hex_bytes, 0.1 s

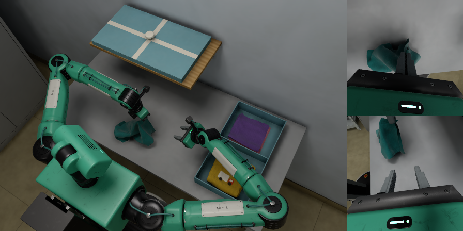R -71 1274 647, -61 64 46, 57 -5 82, 45. L -242 1274 739, 14 98 12, 68 -1 -73, 2. Base. Camera 1452, -7 86 50, 100 8 0

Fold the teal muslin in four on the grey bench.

82A7F67BE80982D80F98680481A76B7E480585EFFF800800800
